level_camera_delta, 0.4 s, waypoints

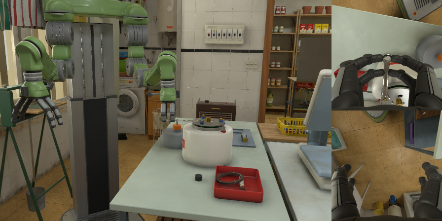R -454 275 1035, 0 100 0, 94 0 -34, 126, tips 19 -85 140, 18 85 140, -18 85 140, -18 -85 140. L 18 322 1250, 5 100 -1, 7 1 100, 13, tips 18 15 130, 18 -14 130, -18 -12 130, -18 10 130. Base. Camera 503, 0 21 98, 100 -1 0

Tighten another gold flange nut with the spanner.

R500500500t500500500i500500500m500500500r500500501 L506500503500501500487t500489494i499520488m499518487r499482487 B500500500
